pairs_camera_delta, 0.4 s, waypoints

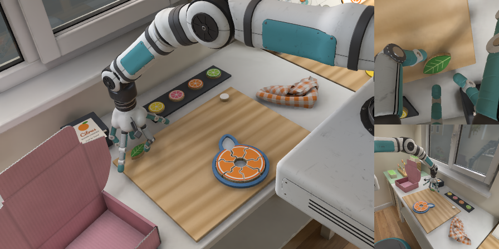R -154 57 1271, 10 74 66, -84 -30 46, 61, tips 0 -38 147, 113 -37 129, 23 31 146, -23 31 147, -113 -36 129. Base. Camera 926, -10 -74 -66

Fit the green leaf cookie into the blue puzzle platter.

position x=+3 y=+16 z=+15 grip=-21 thumb thumb_x=+0 thumb_y=+12 thumb_z=+0 index index_x=+1 index_y=+0 index_z=+0 middle middle_x=-7 middle_y=-9 middle_z=+0 ring ring_x=+8 ring_y=-10 ring_z=+0 little little_x=+0 little_y=+0 little_z=+0 | base forward=+0 left=+0 turn_left=+0.0
